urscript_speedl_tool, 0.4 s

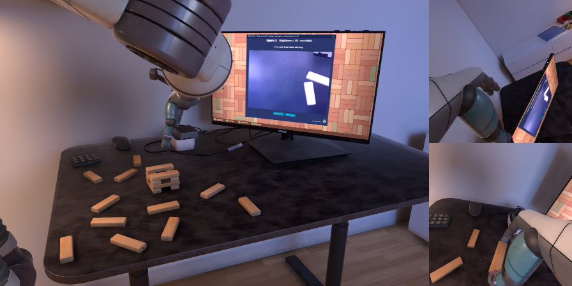R -145 314 983, -31 95 -3, -6 1 100, 46, tips 21 13 153, 21 103 154, 9 56 79. L 101 -174 1161, 0 100 0, -86 0 -50, 119, tips 21 14 152, 30 -130 154, 6 -130 154. Camera 424, 0 32 95, 100 1 0

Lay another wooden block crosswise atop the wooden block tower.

speedl(in_tool([-0.031, -0.195, 0.032, 0.21, 0.01, -0.65]), a=5) # right
rq_move(188) # right
set_thumb([0.000, 0.000, 0.000]) # right
set_index([0.000, 0.000, 0.000]) # right
set_middle([0.000, 0.000, 0.000]) # right
speedl(in_tool([0.000, 0.000, 0.000, 0.00, 0.00, 0.00]), a=5) # left
rq_move(0) # left
set_thumb([0.000, 0.000, 0.000]) # left
set_index([0.000, 0.000, 0.000]) # left
set_middle([0.000, 0.000, 0.000]) # left
